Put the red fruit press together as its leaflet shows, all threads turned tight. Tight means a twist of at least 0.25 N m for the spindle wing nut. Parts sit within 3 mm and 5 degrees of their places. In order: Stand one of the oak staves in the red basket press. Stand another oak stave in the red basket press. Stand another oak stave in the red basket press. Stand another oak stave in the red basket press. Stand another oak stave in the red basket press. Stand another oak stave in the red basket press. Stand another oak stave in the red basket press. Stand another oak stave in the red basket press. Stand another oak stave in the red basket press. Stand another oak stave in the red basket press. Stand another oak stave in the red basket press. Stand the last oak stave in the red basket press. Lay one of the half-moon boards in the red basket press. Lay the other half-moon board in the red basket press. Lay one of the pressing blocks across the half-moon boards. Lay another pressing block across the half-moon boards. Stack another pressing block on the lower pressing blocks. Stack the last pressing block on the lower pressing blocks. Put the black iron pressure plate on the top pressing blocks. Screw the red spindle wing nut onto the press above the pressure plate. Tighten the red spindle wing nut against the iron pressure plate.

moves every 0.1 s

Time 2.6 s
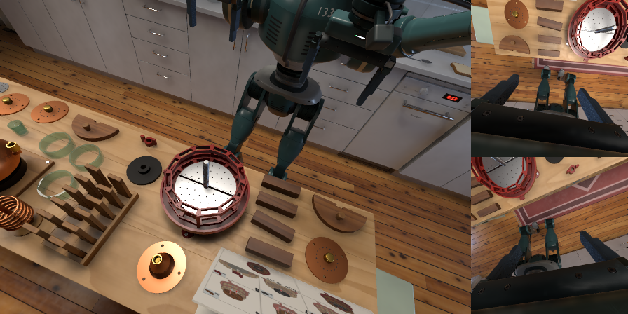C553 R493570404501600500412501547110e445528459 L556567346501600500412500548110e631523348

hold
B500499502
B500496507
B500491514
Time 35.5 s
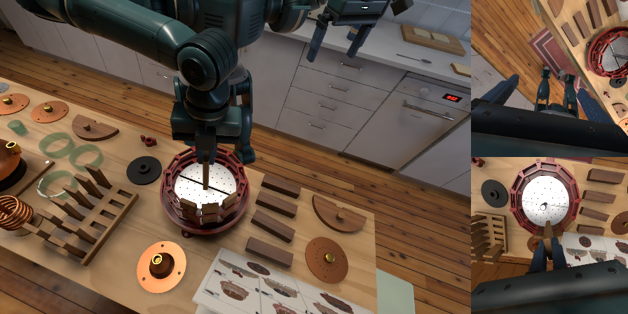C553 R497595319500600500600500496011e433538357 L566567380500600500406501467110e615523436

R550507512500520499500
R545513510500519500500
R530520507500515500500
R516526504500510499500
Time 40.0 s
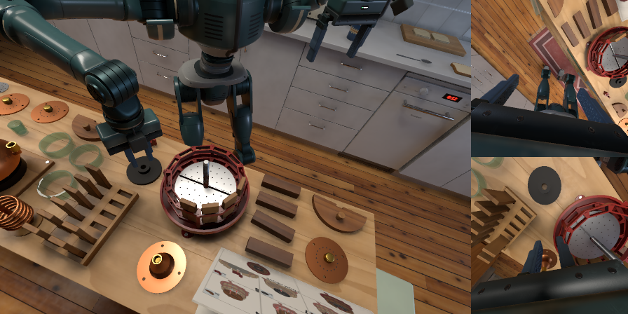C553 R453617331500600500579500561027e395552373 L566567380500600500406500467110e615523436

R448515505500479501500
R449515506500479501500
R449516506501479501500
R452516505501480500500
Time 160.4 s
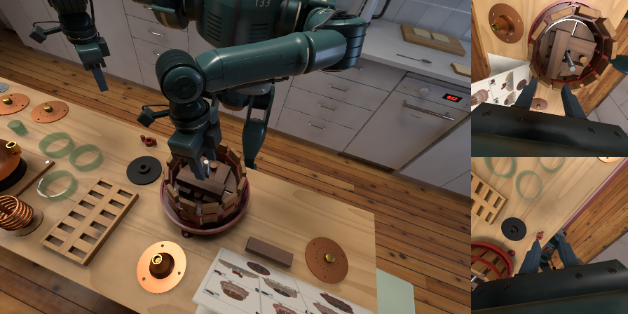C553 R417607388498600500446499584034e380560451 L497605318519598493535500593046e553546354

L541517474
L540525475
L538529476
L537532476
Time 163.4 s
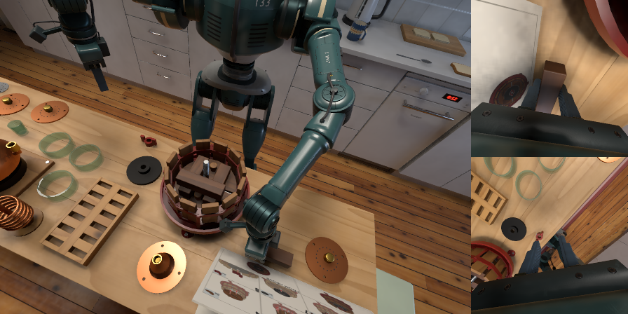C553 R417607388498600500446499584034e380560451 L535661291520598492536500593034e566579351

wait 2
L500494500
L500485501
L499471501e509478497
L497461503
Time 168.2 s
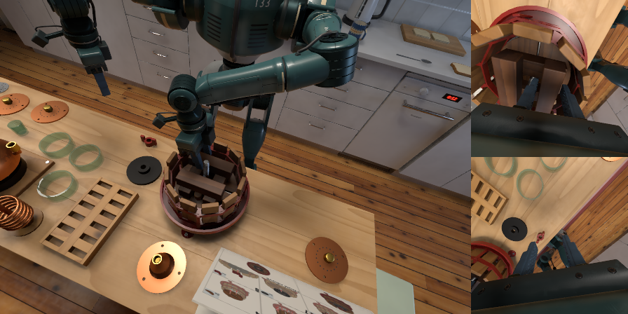C553 R418608387498600500446499584047e380560449 L492630343519598493535500594043e554553353

R517531479e504492469 L500463500
R521537474500501499500 L504462501
R522540472 L510466502
R523541472 L524472505
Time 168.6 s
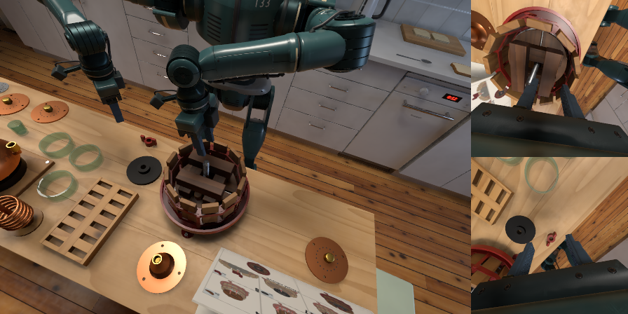C553 R426624375499600501447499585060e382558433 L494613343519598493535500594043e558545354

R524541472499501500500 L538479508
R525541471 L548486510
R524540471499501499500e519511459 L551491510
R521538473e520512463 L550495510501500500500e550494509
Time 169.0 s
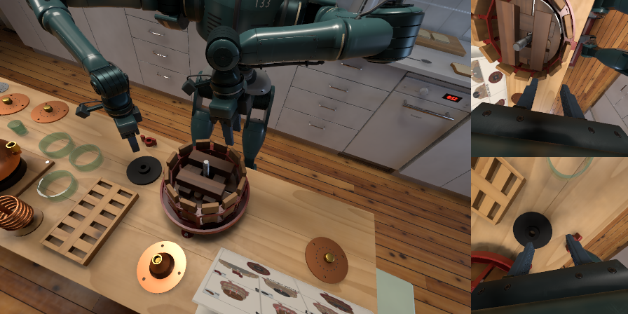C553 R435640365499600501448499585060e389562414 L510607346519598493535500594043e577540355

R519534476500501499500 L551497511
R515525482 L552499511
R509515489 L552500510
R504507495 L552500511
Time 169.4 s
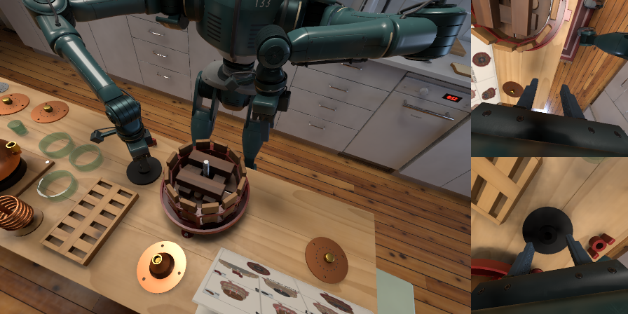C553 R442653355500600501449499586060e396567403 L536605351518598493535500593043e600540361

L551501511
L552503511
R500500500 L552503510
L551503510e543514539
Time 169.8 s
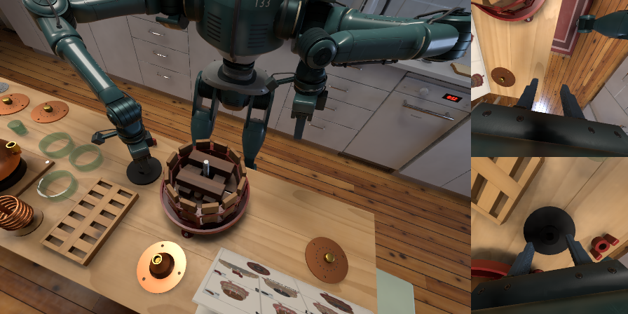C553 R442654355500600501449499586060e396568403 L555606354518598493535500594043e622546374

L550504510
L547504510
L542504509
L530503506
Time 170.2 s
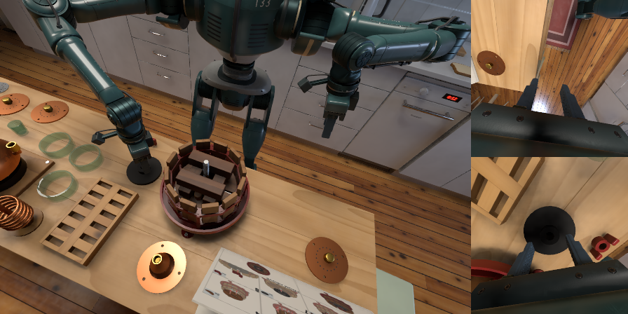C553 R442654355500600501449499586060e396567403 L577607358518598493535500594043e638555392

L519502503
L509501501
hold
hold
hold
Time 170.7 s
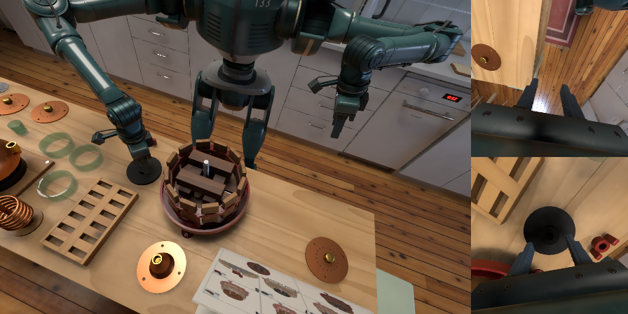C553 R442654355500600501449499586060e396567403 L584608359519598493535500593043e641558397

R499503499499499500500
R497507499499498500500
R496513499
R497517499500498500500
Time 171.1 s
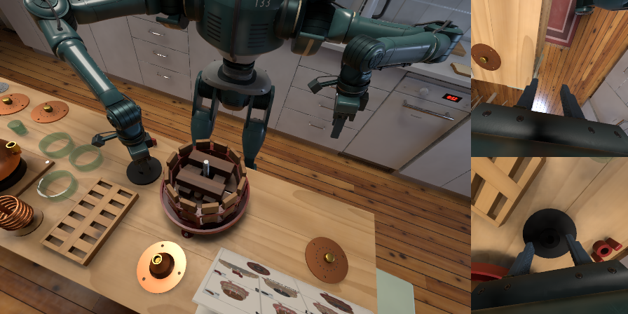C553 R441657354500600500447500585060e396569403 L584608359519598493535500594043e641558397

R499515500
R500509500499500500460
R500504499499500500460
R500502500500500500460
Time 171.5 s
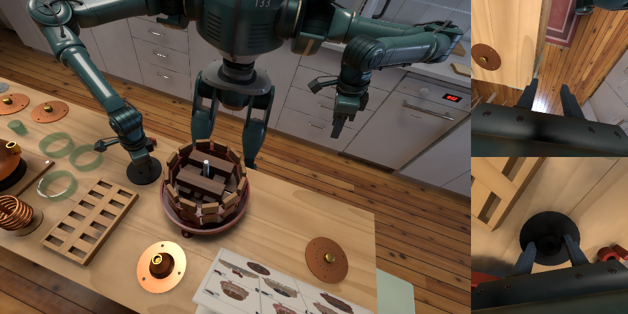C553 R441661354500600499446500584049e397571402 L584608359519598493535499594043e641558397

R500501500500500500460
R500501500500500500460
hold
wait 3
R500494500
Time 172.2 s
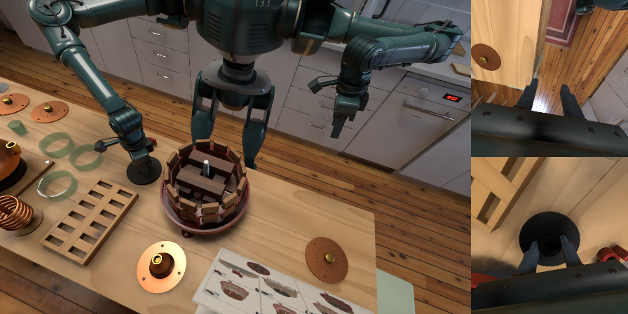C553 R441662354500600500446500584040e397571402 L584608359519598493535500594043e641558397

R500485500
R501469499 L500499500
R501456499
R504447498500501500500
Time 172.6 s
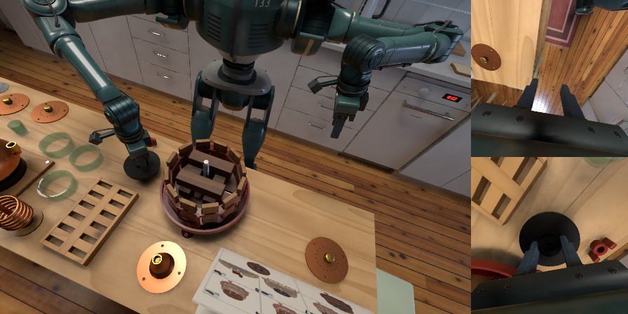C553 R441651354500600500446500584040e395566404 L584608359519598494535499594043e640558397

R507444496e499473503
R513445494500501500500e504475497
R520448493500501500500e508478493
R526452490499501500500e514479487
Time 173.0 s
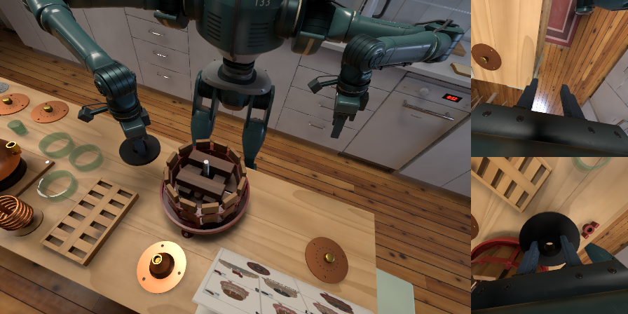C553 R446628352500600500448500585040e396556404 L584608359519598493535499594043e640558397

R532456488499501500500e520480482
R537461486500502500500e525482478
R541467484e530483476
R545473483e534486475
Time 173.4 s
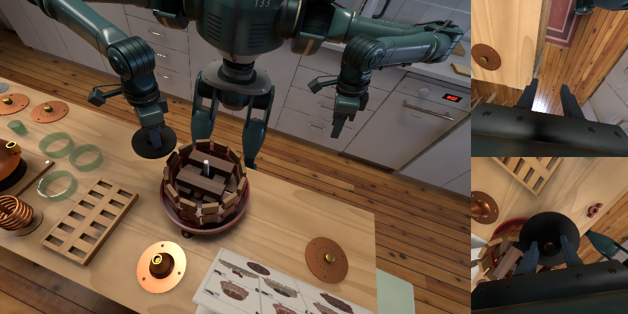C553 R462612346499600500449500586040e406548394 L584608359519598494535499594043e640558397

R547478483499501499500e538489475
R549484482e541492476
R548491482500501500500e544496477
R546499483500501500500e543501480
